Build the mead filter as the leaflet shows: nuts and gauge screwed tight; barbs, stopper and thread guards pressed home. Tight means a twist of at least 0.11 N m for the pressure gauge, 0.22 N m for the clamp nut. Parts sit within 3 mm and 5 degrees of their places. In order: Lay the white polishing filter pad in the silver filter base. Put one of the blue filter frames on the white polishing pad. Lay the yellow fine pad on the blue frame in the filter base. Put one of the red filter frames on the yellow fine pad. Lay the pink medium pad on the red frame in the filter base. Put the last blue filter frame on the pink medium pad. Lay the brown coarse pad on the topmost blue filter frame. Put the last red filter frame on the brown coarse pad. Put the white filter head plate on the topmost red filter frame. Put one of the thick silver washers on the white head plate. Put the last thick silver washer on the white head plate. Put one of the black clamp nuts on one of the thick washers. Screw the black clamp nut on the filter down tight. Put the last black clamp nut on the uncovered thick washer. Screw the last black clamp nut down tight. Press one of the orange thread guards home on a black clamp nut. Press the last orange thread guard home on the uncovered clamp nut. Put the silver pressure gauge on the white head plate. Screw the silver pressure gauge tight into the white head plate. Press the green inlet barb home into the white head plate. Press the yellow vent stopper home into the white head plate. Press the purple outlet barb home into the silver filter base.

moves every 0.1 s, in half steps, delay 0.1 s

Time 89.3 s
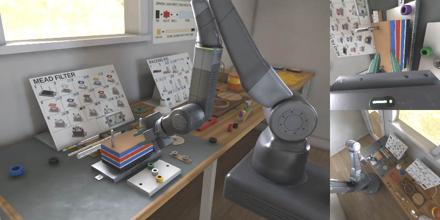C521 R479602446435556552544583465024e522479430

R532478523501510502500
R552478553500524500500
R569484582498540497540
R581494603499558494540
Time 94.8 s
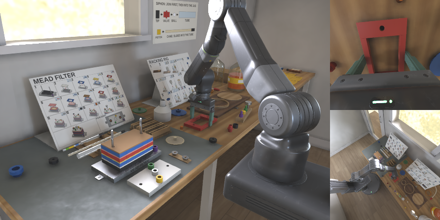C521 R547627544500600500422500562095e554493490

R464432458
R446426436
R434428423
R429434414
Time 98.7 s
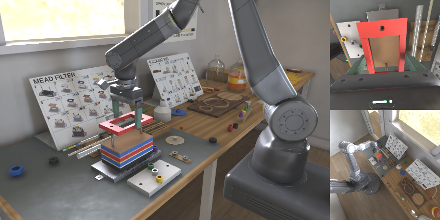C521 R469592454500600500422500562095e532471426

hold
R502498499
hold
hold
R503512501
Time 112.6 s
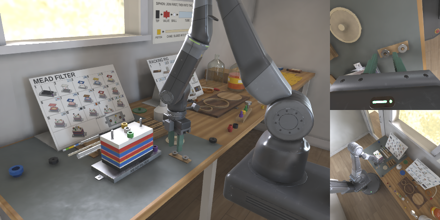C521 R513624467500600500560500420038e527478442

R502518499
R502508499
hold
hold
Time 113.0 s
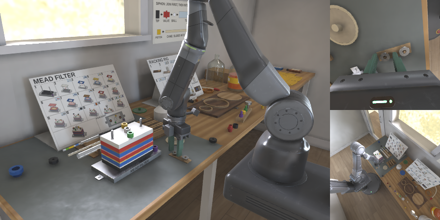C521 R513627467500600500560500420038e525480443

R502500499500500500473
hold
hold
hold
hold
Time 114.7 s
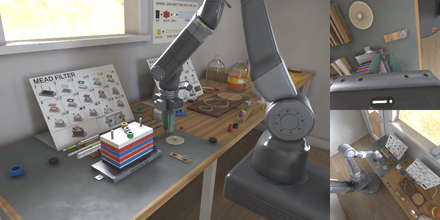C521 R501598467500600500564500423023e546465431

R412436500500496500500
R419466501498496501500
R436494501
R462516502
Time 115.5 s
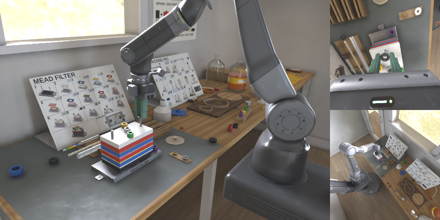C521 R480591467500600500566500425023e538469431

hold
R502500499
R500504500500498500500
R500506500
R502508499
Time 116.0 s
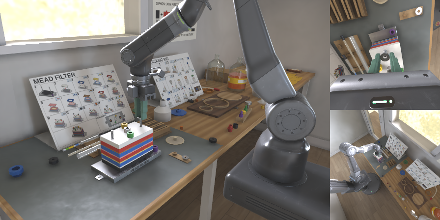C521 R480592467500600500567500425023e537470432

R503508498
R502506499
hold
hold
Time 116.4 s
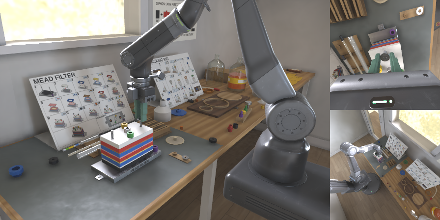C521 R480593467500600500566500425023e536470432

hold
R503510501
R503522501
R502528499
R502526499
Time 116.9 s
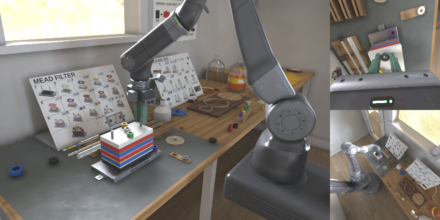C521 R480597467500600500566500425023e534472433

R502514499
hold
hold
R502500499500500500510
hold
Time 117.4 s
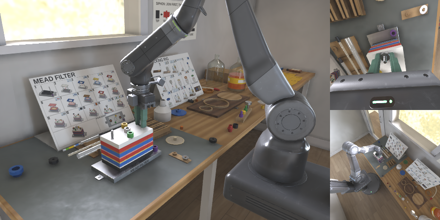C521 R480599467500600500566500425023e533472433

hold
hold
hold
hold
R503486501
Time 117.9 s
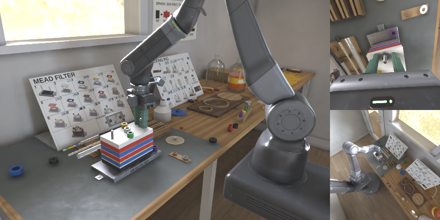C521 R480599467500600500566500425033e532473433

R503468501
R504442500
R503424498
R514422496
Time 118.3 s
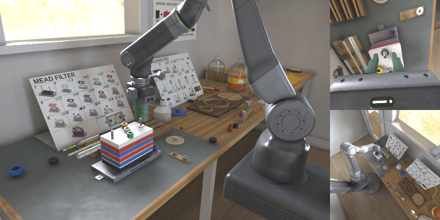C521 R480589467500600500566500425033e539468431

R529436494500502500505
R555470491
R575506486500502500500
R588542483500504500500
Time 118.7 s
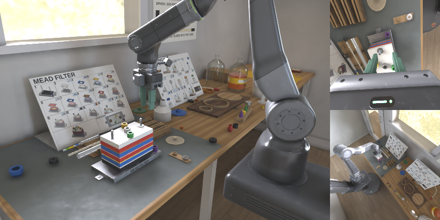C521 R490582465500600500566500424038e550463428

R591566481500504500500
R589580482500504500500
R583586484500506500500
R577592485
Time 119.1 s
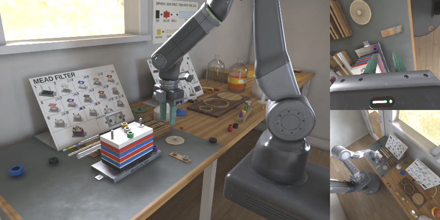C521 R509598461499600500563500422038e550463429

R571594486502504499500
R558588489502504499500
R543580491
R525560495
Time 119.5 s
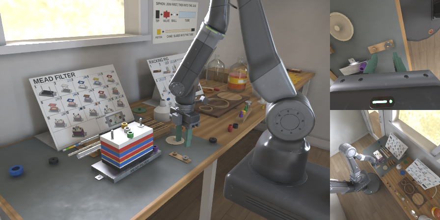C521 R522619459500600500561500421038e537470435

R511538498
R504516500
hold
hold
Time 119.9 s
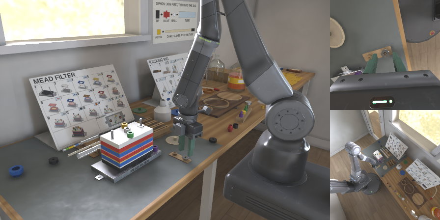C521 R522622459500600500561500421038e532474437

hold
hold
hold
R499500498
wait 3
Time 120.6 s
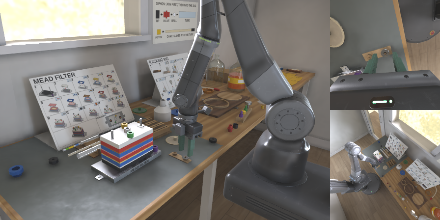C521 R522622459500600500561500421038e531474437

R502512499
R499524498
R499526498
R500518500
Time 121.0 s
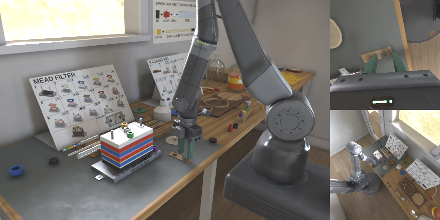C521 R522626458500600500561500421038e527477439

R502510499
hold
hold
R503498501500500500473
hold
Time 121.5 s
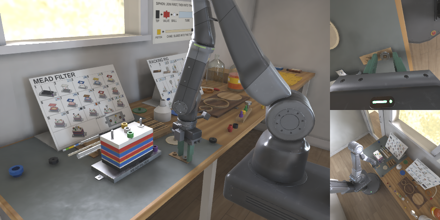C521 R522627458500600500561500421038e526478439

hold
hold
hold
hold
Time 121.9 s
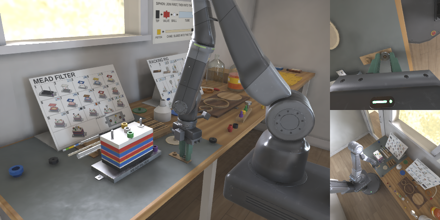C521 R522627458500600500561500421023e526478439

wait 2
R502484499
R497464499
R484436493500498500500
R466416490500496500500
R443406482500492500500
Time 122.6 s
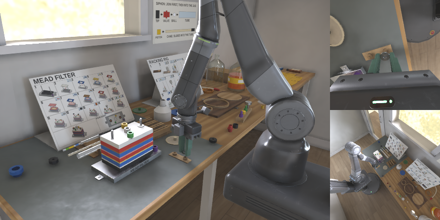C521 R519618458500600500562500421024e538470433

R419408476498488501500
R402416472498486501500
R394426469500486500500
R390436467500486500500
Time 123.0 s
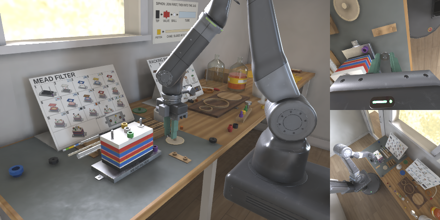C521 R502599453500600500568500427023e546464424

R386446467498486501500
R383456467498486501500
R380464466500488500500
R388482468500490500500
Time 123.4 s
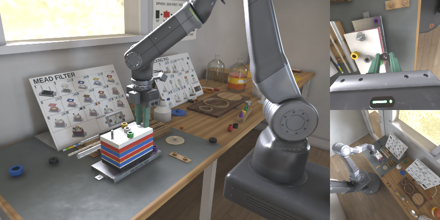C521 R477588446500600500575500434023e539468421

R404500471499492503500
R436518482499496503500
R470524492
R492516498
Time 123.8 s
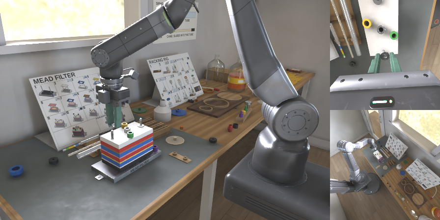C521 R459589440500600500578500438023e528474419

hold
hold
hold
hold
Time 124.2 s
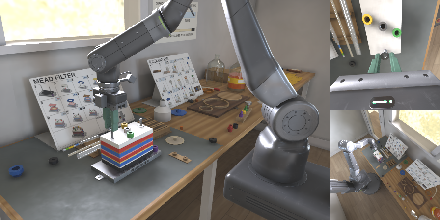C521 R458591440500600500578500438023e528474419

hold
hold
R505498501
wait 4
R503498501498500501500
R503500501
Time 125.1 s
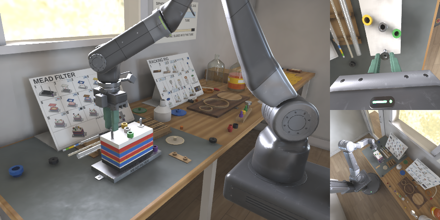C521 R459591440500600500578500438023e528474420

R503506501
R503510501
hold
hold
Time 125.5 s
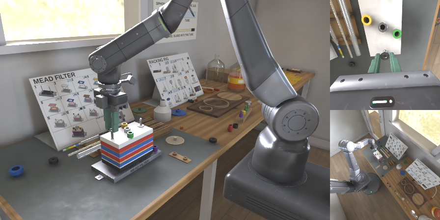C521 R458592440500600499578500438023e527474420

R503498501
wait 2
R503508501
R503518501
R503526501
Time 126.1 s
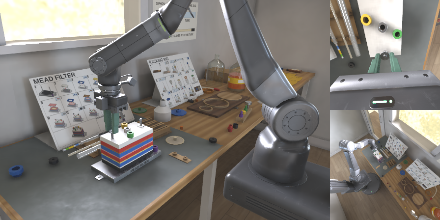C521 R459594440500600499578500438023e526475420

R503526501
R503518501
R503508501
hold
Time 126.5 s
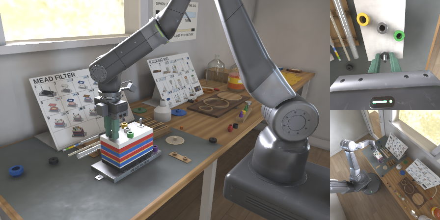C521 R459598440500600499578500438023e524477420

hold
R503498501500500500510
hold
hold
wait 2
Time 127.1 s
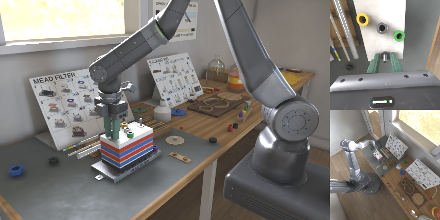C521 R459599440500600499578500438033e524477420

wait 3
R503486501
R499476498
R485480486496494500500
R465494472491486501515
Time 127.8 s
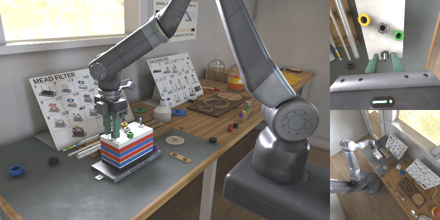C521 R458596440500600499578500438033e524476420

R434508471489472502500
R411514478492460502500
R395526494496450505500
R389534509499442505500
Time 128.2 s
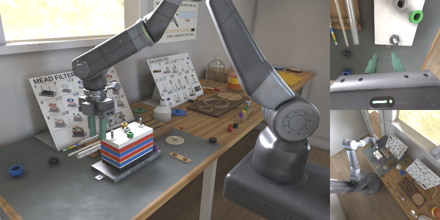C521 R442598435500600493591497458047e512486419

R392544522501438506500
R395550527504436507500
R400556531506434506500
R407560536506434506500
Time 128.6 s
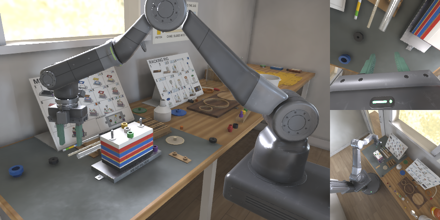C521 R416609440500600495600501509048e496507422

R427560538507440505500
R448552538508448502500
R468536528505464501500
R482522520503478501500
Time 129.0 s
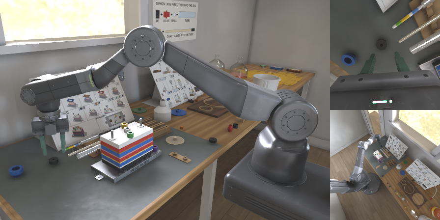C521 R404620447500600499590500543048e486526424

R494508510503490501500
hold
hold
hold
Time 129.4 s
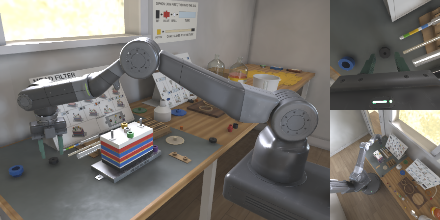C521 R403622448500600500587500549048e486529425

hold
R503498501
R503504501500498500500
R503512501500494500500
R503522501500494500500
R503528501
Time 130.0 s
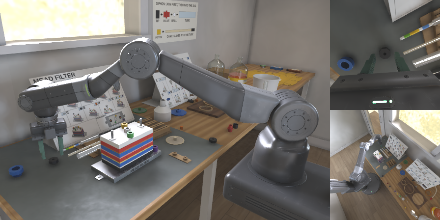C521 R403624449500600500586500551048e485530425

R503526501500498500500
R502518499
R502508499
hold
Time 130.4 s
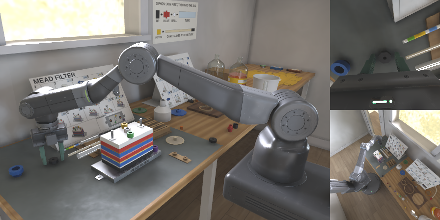C521 R403629449501600500585499552048e484533425

hold
R503498501500500500469
hold
hold
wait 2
